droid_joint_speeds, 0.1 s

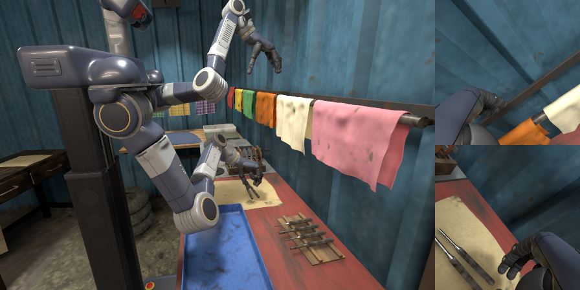R joints 7 31 -71 98 -12 -87 51, 450 38 883, 17 -12 -98, 97 21 14, 19, tips 15 30 125, 24 63 125, 6 64 125, -10 40 66, -21 39 59. L joints -41 102 34 76 -64 -115 -24, 521 116 1324, 0 0 -100, -100 0 0, 96, tips 15 12 123, 21 -106 124, 4 -106 125, -13 -107 122, -28 -104 102. Torso joints 611. Base. Camera 244 -713 1290, 9 95 -29, 99 -11 -5

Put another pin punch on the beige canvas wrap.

[0.69, -0.11, -0.35, 0.28, 0.18, 0.37, -0.50, 0.81, 0.000, 0.000, 0.000, 0.000, 0.000, 0.000, 0.000, 0.000, 0.000, 0.000, 0.000, 0.000, 0.000, 0.000, 0.000, 0.00, 0.02, 0.00, -0.02, 0.00, 0.00, 0.01, 0.00, 0.000, 0.000, 0.000, 0.000, 0.000, 0.000, 0.000, 0.000, 0.000, 0.000, 0.000, 0.000, 0.000, 0.000, 0.000, -0.006, 0.000, 0.000, 0.00]
